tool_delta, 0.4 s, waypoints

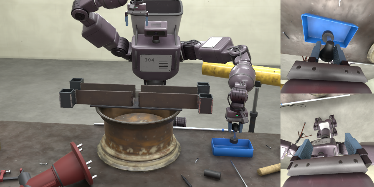R -19 287 1767, 0 100 0, -100 0 3, 94. L 457 736 1406, -1 100 0, -100 -1 9, 37. Camera 1658, 0 36 93, 100 0 0

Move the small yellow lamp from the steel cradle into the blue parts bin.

R499500500 L499500539500499500492
